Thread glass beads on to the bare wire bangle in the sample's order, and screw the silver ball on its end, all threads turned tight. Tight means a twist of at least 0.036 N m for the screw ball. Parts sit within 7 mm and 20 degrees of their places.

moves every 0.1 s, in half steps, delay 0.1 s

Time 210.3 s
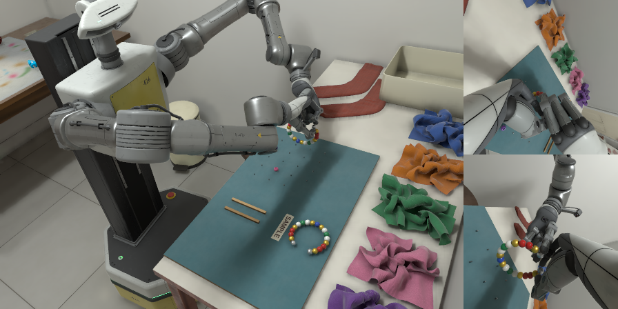C540 R545665467563578497539471587009t517533622i519568623m507547580r489543571e446600390 L535661473455507411446419521002t517461634i517437635m507451568r489453560e510609602

R497498500 Lt507485495
Lt507485495
Lt507485495
Lt507485495
R496498498501500499500t501502500i500499501 Lt507485495
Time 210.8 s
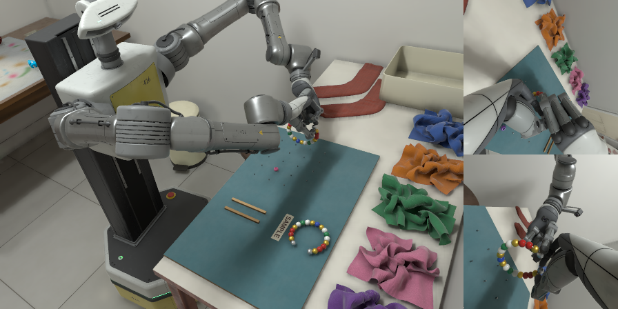C540 R544665467562578497540472588009t517533622i519568623m507547580r489543571e446599391 L535661473455507411446419521002t517461634i517437635m507451568r489453560e510609602

R496496498502502496500t501505500i500496501e501504499 Lt507485495
R496496498502502493500e501500501 Lt507485495
R497496500t501504500i501495500 Lt507485495
Rt501504500i501494499 Lt507485495
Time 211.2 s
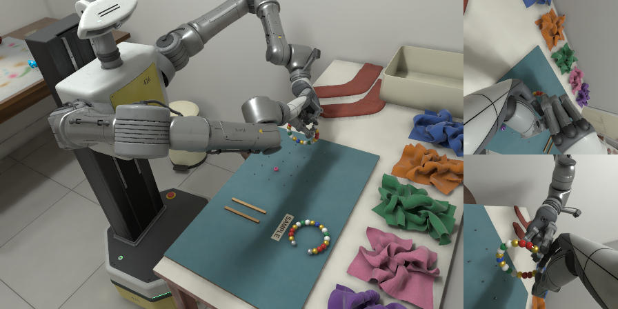C540 R544665467565576497539470587002t517537622i519565624m507547580r489543571e446599391 L535661473455507411446419521001t517461634i517437635m507451568r489453560e510609602

Rt500501500i500498499 Lt507485495
R497498500507510499500t500504499i500496498m500500499r500500498e503506500 Lt507485495
R497498500528534499500t501507497i501494496m500500496r500500497 Lt507486495
R497500500548558497500i501493496r500500497 Lt507485495
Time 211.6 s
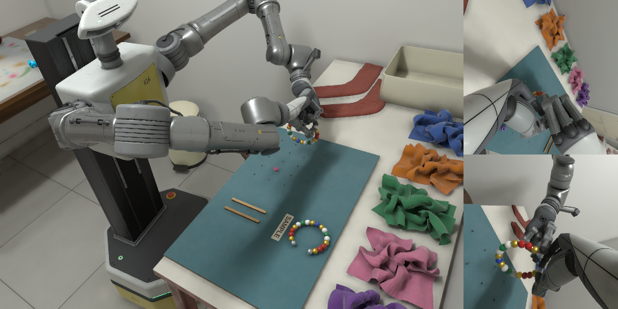C540 R544665467565576497548463579001t518538622i519564624m507547578r489543570e446598391 L535661473455507411446419521002t517461634i517437635m507451568r489453560e510609602

R497498500558568496500t501508497i502492496m500500497r500500497e520504522 Lt507485495
R496500498558570496500t500508498i501493497m500500497r500500497 Lt507485495
R496500498558570496500t500508498m500500497r500500497 Lt507485495
R493502498551564497500t501508498m500500497r500501497e537536529 Lt507485495
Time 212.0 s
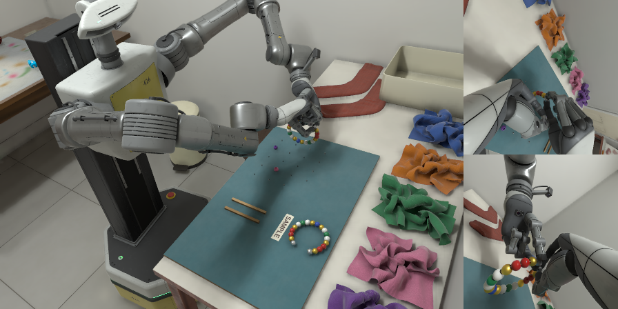C540 R544665467565576497574438527000t518538622i519563623m507547574r489543566e450602395 L535661474455507411445419521002t517461634i517437635m507451568r489453560e510609602

R496500498530538497500t500508497m500500497r500501497 Lt507485495
R496498501510514499500 Lt507485495
Rt500507497m500500497r500501497 Lt507485495
Lt507485495
